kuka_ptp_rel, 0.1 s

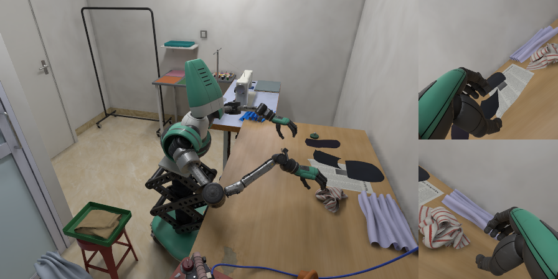R joints 73 38 -47 95 27 -63 42, 721 -171 939, 43 3 -90, 90 4 43, 42, tips 15 18 124, 21 75 125, 4 75 125, -12 75 122, -28 78 109. L joints 61 67 -36 128 43 -60 45, 578 200 977, 46 -10 -88, -86 18 -47, 52, tips 15 -13 124, 21 -80 125, 4 -80 125, -12 -81 122, -27 -83 109. Torso joints 155. Base. Camera 537 -1189 1731, -26 82 -51, 95 30 -1

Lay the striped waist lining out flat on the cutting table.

R: PTP_REL {A1 2.10, A2 -1.94, A3 -1.58, A4 -5.48, A5 0.20, A6 1.54, A7 -0.64}
R: GRIP(41.5)
L: PTP_REL {A1 0.05, A2 0.03, A3 0.04, A4 0.03, A5 0.06, A6 -0.04, A7 -0.01}
